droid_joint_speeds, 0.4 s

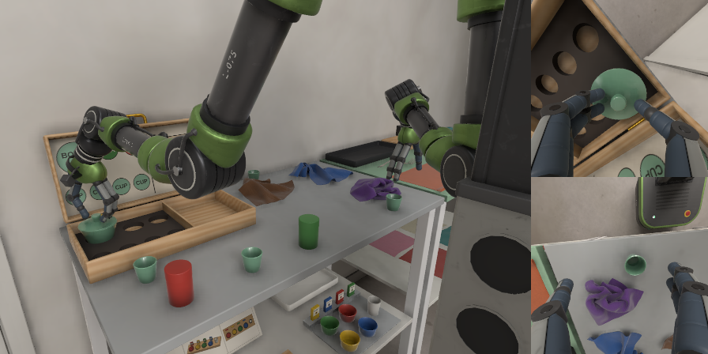R joints 33 -16 131 -32 -90 -130, 299 -431 973, 0 0 -100, 0 100 0, 126, tips 0 -75 146, 12 74 147, -12 74 147. L joints 11 25 76 -21 -66 -147, 662 372 938, 0 0 -100, 75 67 0, 40, tips 0 29 145, 12 -28 146, -12 -28 147. Torso joints 718. Base. Camera -204 505 1290, 75 -58 -32, -62 -79 -1

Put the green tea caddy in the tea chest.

[0.00, 0.00, 0.00, 0.00, 0.00, 0.00, 0.00, 0.000, 0.000, 0.000, 0.000, 0.000, 0.000, 0.000, 0.000, 0.000, -0.16, -0.27, 0.63, 0.09, -0.31, -0.18, 0.40, 0.000, 0.030, 0.000, 0.000, -0.030, 0.000, 0.000, -0.029, 0.000, 0.000, 0.000, 0.000, 0.000]
